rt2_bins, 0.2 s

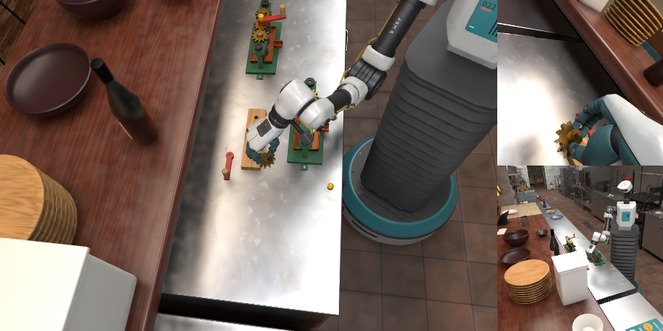R 568 -311 126, 0 0 -100, 87 -49 0, 15, tips 14 30 124, 24 62 125, 6 59 125, -10 43 56, -22 42 51. Base. Camera 923 51 1078, -28 -35 -89, -63 77 -11

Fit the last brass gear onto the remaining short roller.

0 111 131 151 128 128 126 253 128 128 128 128 128 128 128 128 128 128 128 128 128 128 128 128 128 128
